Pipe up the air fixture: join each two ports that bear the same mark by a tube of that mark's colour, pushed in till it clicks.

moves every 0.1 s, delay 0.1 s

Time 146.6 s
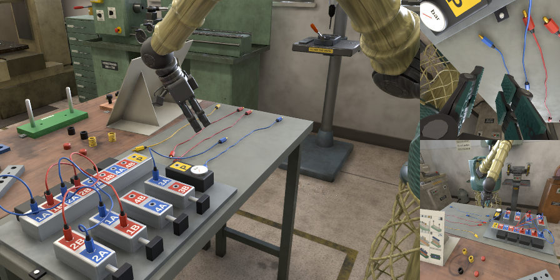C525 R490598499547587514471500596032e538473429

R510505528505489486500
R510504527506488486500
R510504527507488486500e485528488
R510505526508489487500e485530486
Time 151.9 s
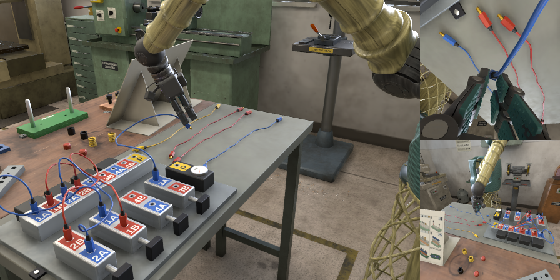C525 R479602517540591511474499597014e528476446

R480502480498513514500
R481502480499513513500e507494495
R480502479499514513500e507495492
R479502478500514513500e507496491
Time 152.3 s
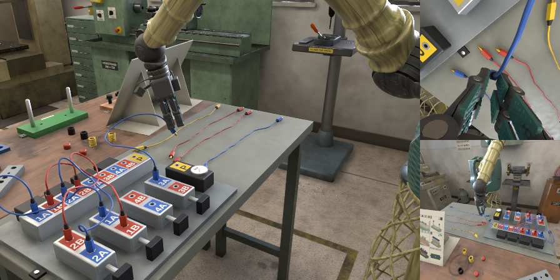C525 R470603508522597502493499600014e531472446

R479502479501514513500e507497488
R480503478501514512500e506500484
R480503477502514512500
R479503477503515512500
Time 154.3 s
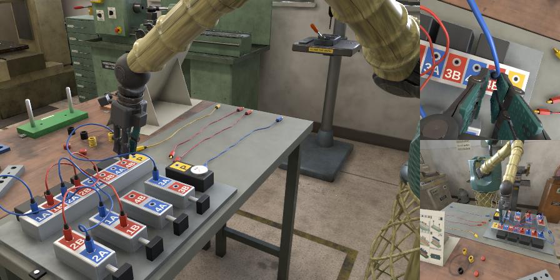C525 R440608473477596516554499584014e539487410

hold
R499500498500498500500
R494501493500491500500
R489502489500484501500
R486503485499482501500
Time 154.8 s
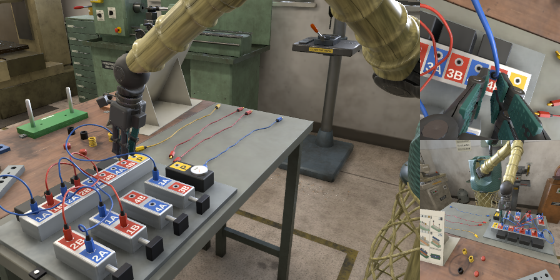C525 R439608472477596514549499587014e538486412

R484503483499482501500
R483502482499482501500e492496516
R484501482499482500500e492496516
R486500483500482500500
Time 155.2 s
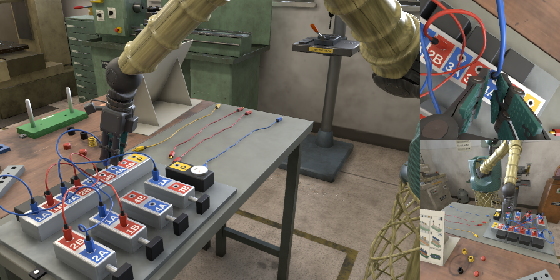C525 R432610465473596507523500597014e535483419

R488500485500485501500
R491499486499492501500
R493499486
R495499487
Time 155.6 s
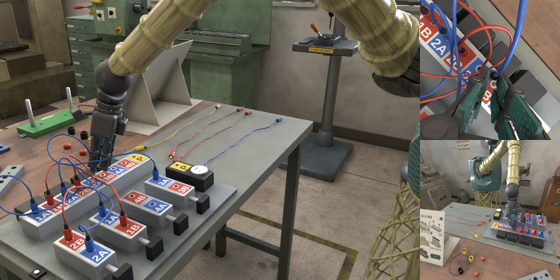C525 R426610458472596501503500600014e532482425

R499500489
R502499492
R504499495
hold
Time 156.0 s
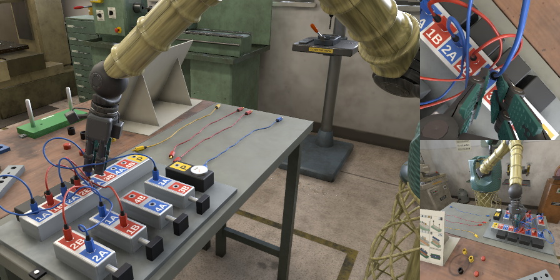C525 R425610454472596501503500600014e533483422

hold
hold
R499494499
R499489498
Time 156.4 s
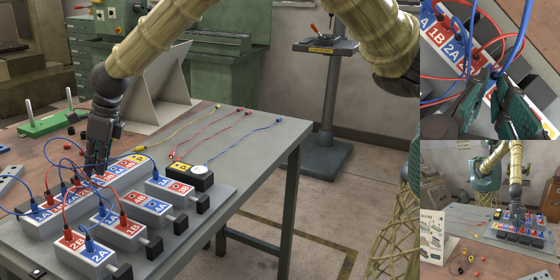C525 R425610453472596500503500600014e533483422

R498487497
R497488497e504501494
R498493498e503502494
Re501501498
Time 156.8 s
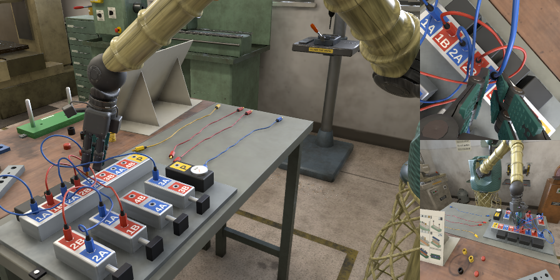C525 R424605452472596500503500600014e535482421

hold
R500499500
hold
R500500499
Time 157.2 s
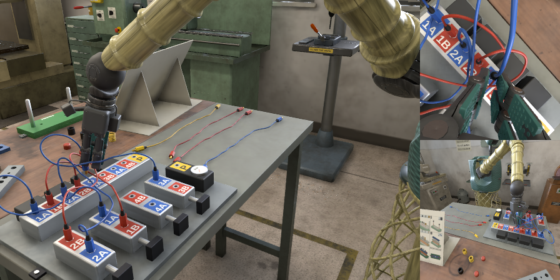C525 R424605452472596500503500600014e535482420

R500505499
R500509499
R500511499
R501510499
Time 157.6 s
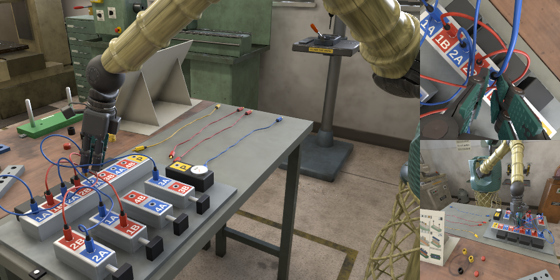C525 R424607452472596500503500600014e534483420

R501506500
R502503501
R503501502
R503500503
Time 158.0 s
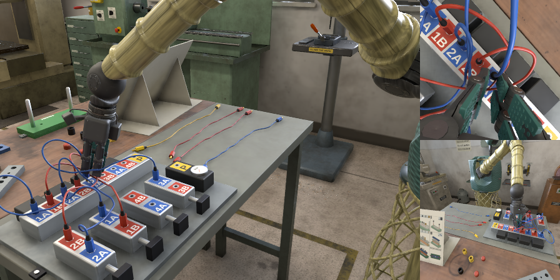C525 R424610452472596500503500600014e533484421

R503499504
R504499503
hold
hold
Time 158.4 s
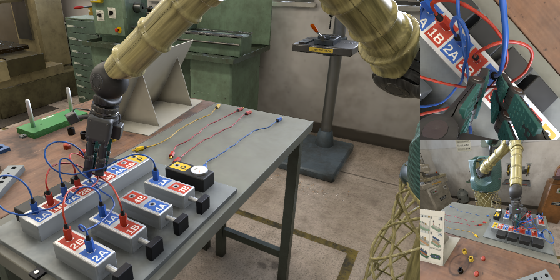C525 R425610453472596500503500600014e533483422

hold
hold
R501500501
hold
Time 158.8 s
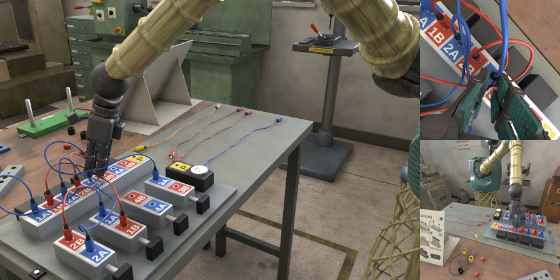C525 R426610453472596500503500600014e533483422

R500501500
R500503500
R500504500
R501503500
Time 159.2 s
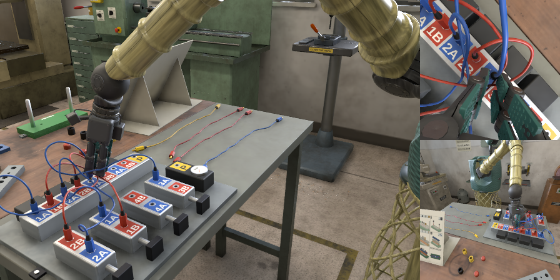C525 R426611454472596500503500600014e533483422

R501503500
R501504500
R500504500
hold
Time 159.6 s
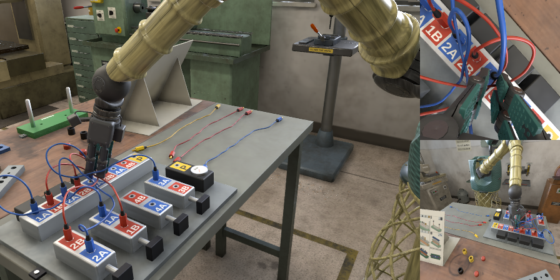C525 R426612454471596500503500600014e533483423

hold
R500508500
R500512500
R500514500
R500516501
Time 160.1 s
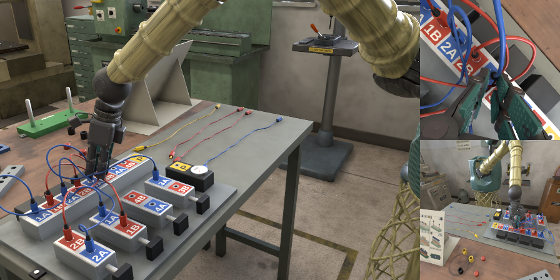C525 R426613454471596501503500600014e532484423

R499520501
R499523501
hold
hold
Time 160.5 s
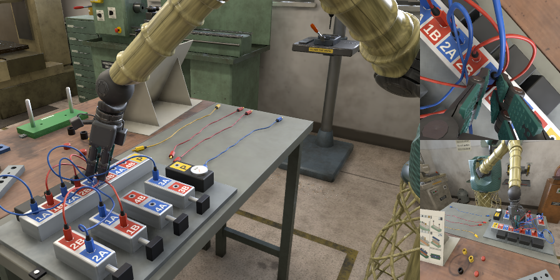C525 R426614454468595500502500600014e531484424

R499513501e495513493
R500509501e497510492
R500504500e498506495
R500500501
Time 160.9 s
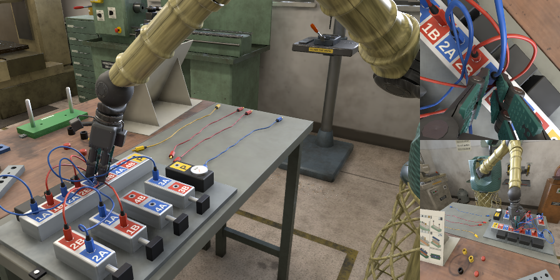C525 R426615453469595500502500600014e532484423

R500499501
R500498501
hold
hold
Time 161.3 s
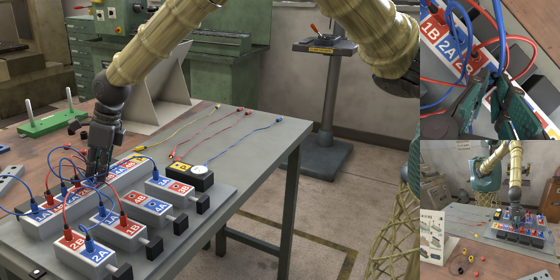C525 R426615453472596500502500600014e532485422

R500498501500500500510
R500498501500500500507
R501499500
hold
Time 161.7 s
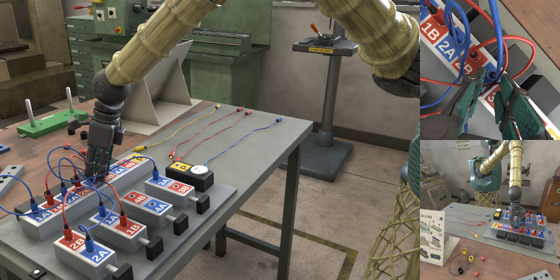C525 R425614454472596500502500600024e532485422

hold
hold
hold
hold
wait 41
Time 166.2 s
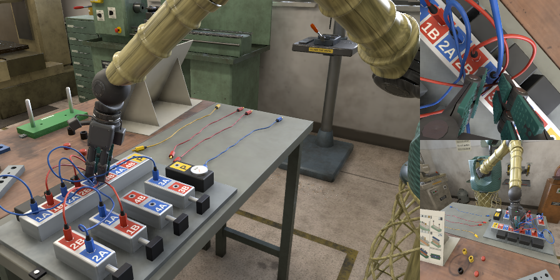C525 R426614454472596500502500600022e532485422

hold
R502493500
R505482500
R510468499
R514456499
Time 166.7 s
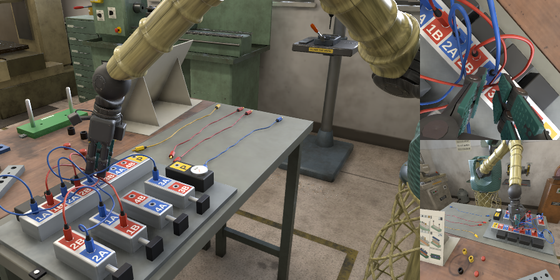C525 R427609454472596500502500600022e533483422

R515453499501501499500e527479489
R513459500501504498500e524487484
R511471502500508497500e517495484
R512484508499513495500
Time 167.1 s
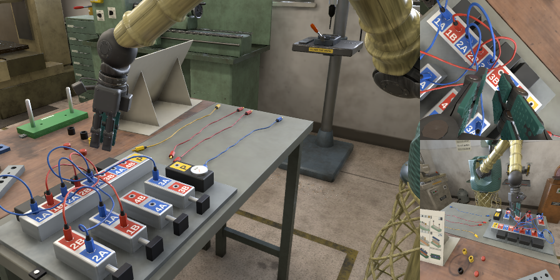C525 R433591454473596502507500600022e544473418

R512493513499516494500
R512498515499517493500
R512501515499517493511
R511502515498517493500
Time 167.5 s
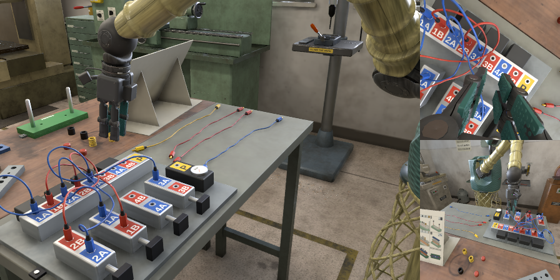C525 R438588459483598505530500595022e546475414

R510503516497517493500e490511499
R510504517497517493500
R509505517496517493500
R509504517495517493500
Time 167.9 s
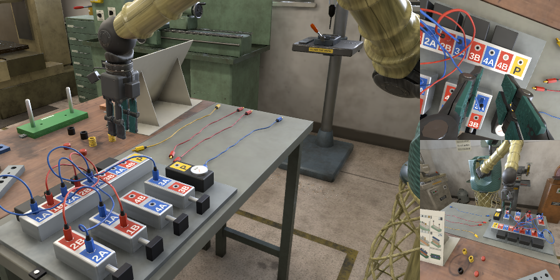C525 R443589466494600504554500584033e543479413

R509504519494517492500
R509505519494516492500
R509506519493515493500
R509506519492515493500e485502522
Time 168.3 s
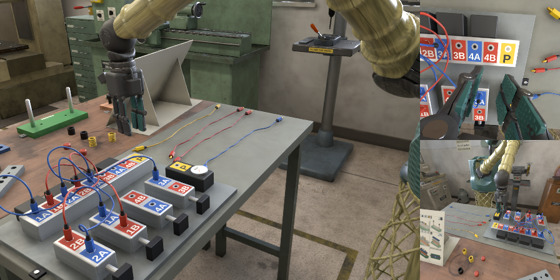C525 R446592474505600494573500568033e536480420

R510505520491515493500
R510505521490515493500
R509505522489514494500
R509506522489514494500
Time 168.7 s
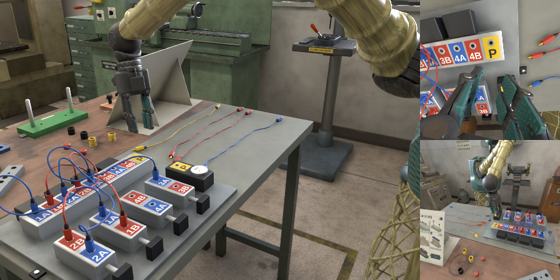C525 R451594484512597478587500549033e530480432

R510505522488513494500
R511505522487512495500e487498542
R511506523486511495500e488500544
R511506524485511496500e489500548
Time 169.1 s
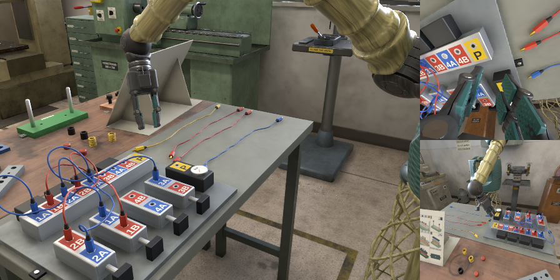C525 R455597493514590458595500532033e524479450

R510506524485511496500
R511507524485510497500
R511507523484509497500
R512508523483509498500
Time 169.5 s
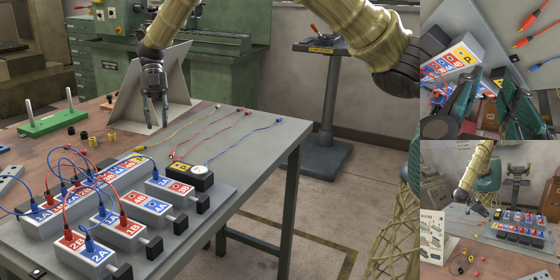C525 R459600504510577437599500516033e520479471

R511509523483509498500
R511510523483508499500e496514553
R511512522483508500500
R511513521483507500500
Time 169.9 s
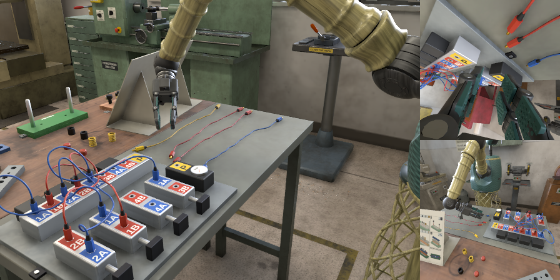C525 R464605514502557418600501503033e518484496

R510516520483507500500
R508519517483507501500
R506522511485506501500
R504525505490504501500
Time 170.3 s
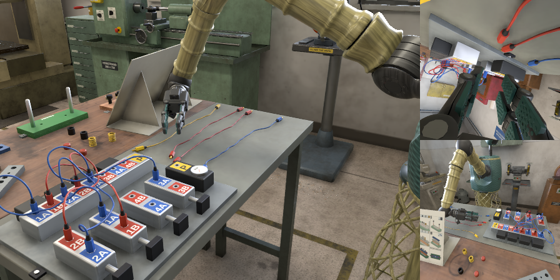C525 R468612522494537407600500494033e518494520

R502519501494503501500
R502507498
hold
hold
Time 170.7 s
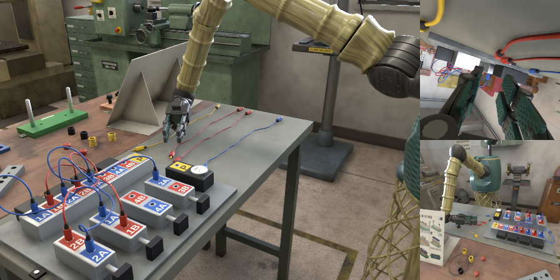C525 R467621525489526404599500489033e518501530

hold
R505500488502499500489e494516504
R506506484e491522506
R504511485501499500500
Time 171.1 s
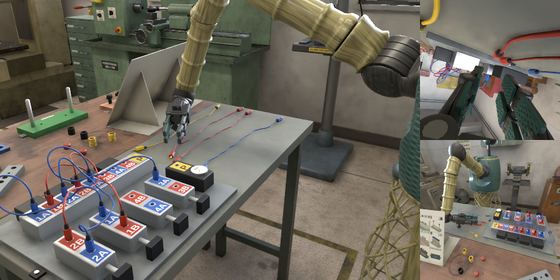C525 R468622523490528404599500489028e518497526

R503514489501499500500
R502515494501499500500
R501514498
R499511500
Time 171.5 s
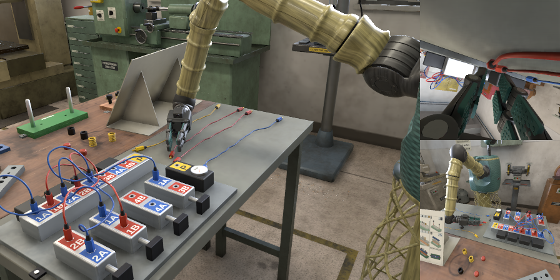C525 R469627519491529405600500491022e517500526

R499507501
R499504500500500500478
hold
hold
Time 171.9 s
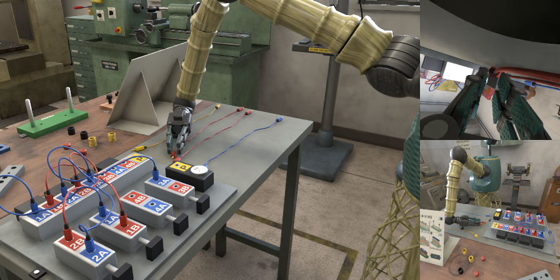C525 R469629519491529405600501491020e516504528

hold
hold
hold
hold
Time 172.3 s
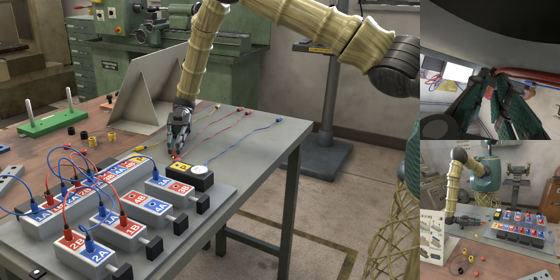C525 R469629519491529405600501491014e516505529

R500502501
hold
hold
R498490499502499500500
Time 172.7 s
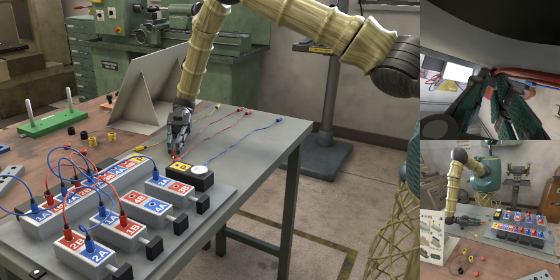C525 R469629519491529405600501491014e516506530

R497479497505498499500
R497474494511495499500e499474466
R499475491515493500500e497474456
R499476489517492500500
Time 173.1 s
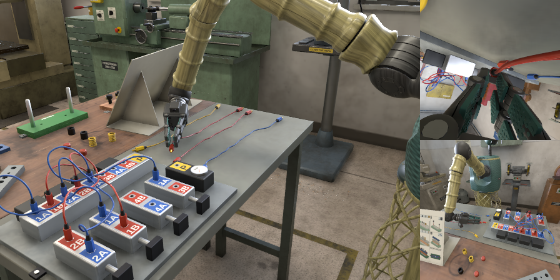C525 R467621518496539408600500496014e516498522

R500477488518491501500
R500478487518491502500
R499480487518491502500
R497482486517491502500
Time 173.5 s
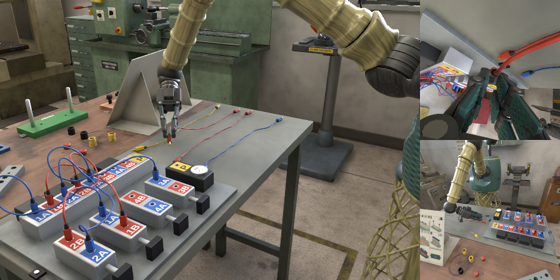C525 R466612515505562422600502508014e518484498

R495483486517491502500e498499458
R493487486517491503500e497503457
R490491486516491504500e498504459
R487496487515491505500e499505460
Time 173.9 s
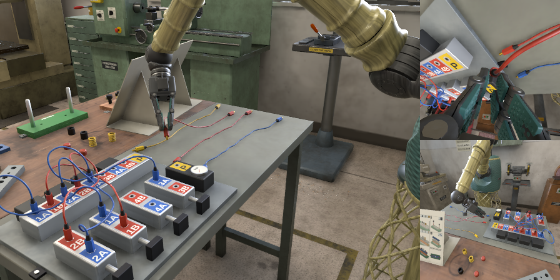C525 R464604507512580442597502522014e520478475

R485501488515490505500e501506459
R484505489515490505500
R486505485515490506500
R490502481515489507500
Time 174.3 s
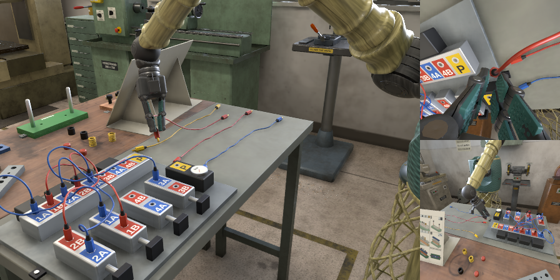C525 R457604502512592463593502537014e521480457

R491501479514488508500
R490503478513488508500e509508460
R488504478513488508500e510510460
R485506478512488509500e512508462
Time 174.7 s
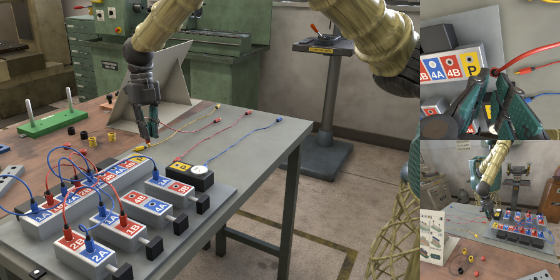C525 R453605493507598483585503552014e526482438

R484506477511488509500e513506465
R484503472510487510500e514506466
R484502468510487511500
R482503467509487511500
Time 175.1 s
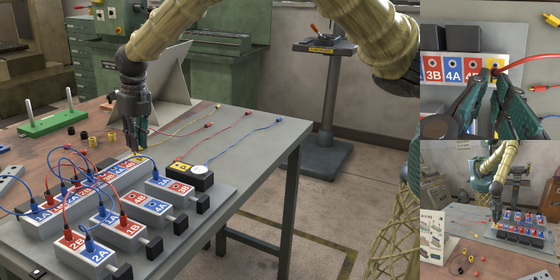C525 R445608481493600502571504570014e531485423

R481504467509487510500
R480504467507488510500e513507476
R480503465506489509500
R482501469503494506500
